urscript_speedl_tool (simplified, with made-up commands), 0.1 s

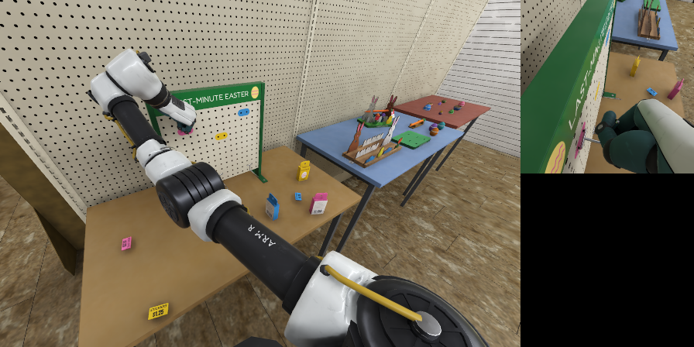R -251 272 584, -34 88 33, 90 19 40, 0, tips 38 78 92, 19 32 79, 5 40 64, -10 38 59, -21 38 54. Base. Head -41 35. Camera 1438, 2 61 79, 100 -3 0

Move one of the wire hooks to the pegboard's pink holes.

speedl(in_tool([-0.010, 0.001, 0.009, 0.12, 0.41, -0.02]), a=5)
rq_move(255)
set_thumb([0.000, 0.000, 0.000])
set_index([0.000, 0.000, 0.000])
set_middle([0.000, 0.000, 0.000])
set_ring([0.000, 0.000, 0.000])
set_little([0.000, 0.000, 0.000])
set_base([0.000, 0.000, 0.00])
set_head([0.00, 0.00])
